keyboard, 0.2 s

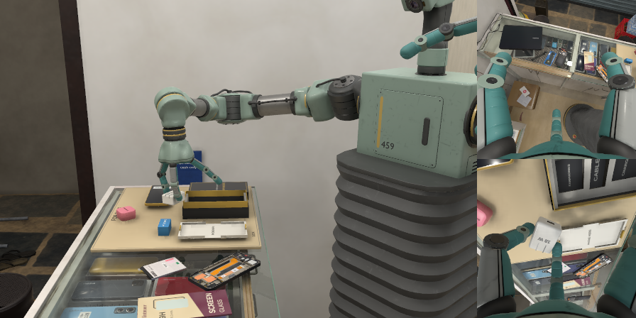R -159 454 1191, 5 100 -6, 79 -8 -60, 98, tips 0 -47 148, 98 56 127, -9 6 148. L 277 81 601, -75 65 -16, -53 -43 73, 142, tips 0 82 147, 71 -41 147, -71 -41 147. Base. Camera 552, 0 29 96, 100 0 0

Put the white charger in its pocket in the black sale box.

R> d26 w12 e14 l1 x15
